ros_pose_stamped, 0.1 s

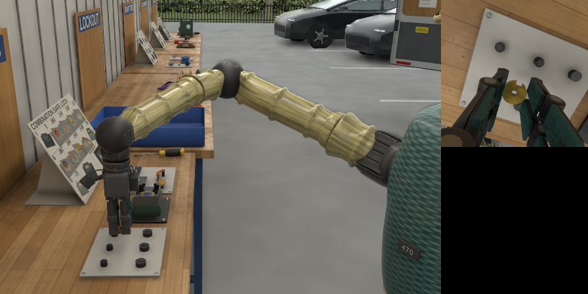R 743 -402 101, 0 -1 -100, -33 -94 1, 27. Base. Camera 961 609 660, -41 -85 -33, -90 43 2
pose: {position: {x: 0.7427, y: -0.4018, z: 0.1012}, orientation: {x: 0.986, y: -0.169, z: 0.000, w: 0.003}}
gripper: {position: 0.0271}
base: {forward: 0.0000, left: 0.0000, turn_left: 0.000}

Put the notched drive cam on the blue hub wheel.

pose: {position: {x: 0.7226, y: -0.4338, z: 0.1227}, orientation: {x: 0.987, y: -0.161, z: 0.000, w: 0.003}}
gripper: {position: 0.0214}
